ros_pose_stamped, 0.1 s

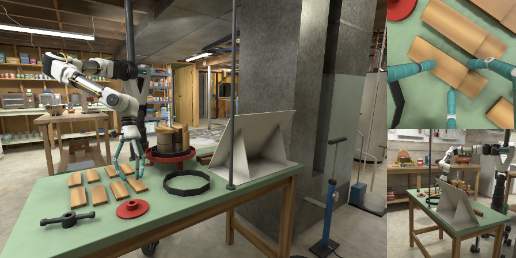R 504 -542 28, 23 -18 -95, -87 40 -29, 57, tips 0 -35 199, 31 17 199, -30 18 199. Base. Camera 1053 -1045 342, -47 86 -18, 88 48 -1
pose: {position: {x: 0.5044, y: -0.5416, z: 0.0277}, orientation: {x: -0.527, y: 0.836, z: -0.141, w: 0.051}}
gripper: {position: 0.0572}
thumb: {thumb_x: 0.0000, thumb_y: -0.0348, thumb_z: 0.1991}
index: {index_x: 0.0306, index_y: 0.0174, index_z: 0.1993}
middle: {middle_x: -0.0303, middle_y: 0.0176, middle_z: 0.1991}
base: {forward: 0.0000, left: 0.0000, turn_left: 0.000}

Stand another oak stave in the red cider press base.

pose: {position: {x: 0.5043, y: -0.5413, z: 0.0184}, orientation: {x: -0.527, y: 0.836, z: -0.142, w: 0.052}}
gripper: {position: 0.0568}
thumb: {thumb_x: 0.0000, thumb_y: -0.0338, thumb_z: 0.1991}
index: {index_x: 0.0296, index_y: 0.0168, index_z: 0.1993}
middle: {middle_x: -0.0294, middle_y: 0.0171, middle_z: 0.1990}
base: {forward: 0.0001, left: 0.0001, turn_left: 0.000}
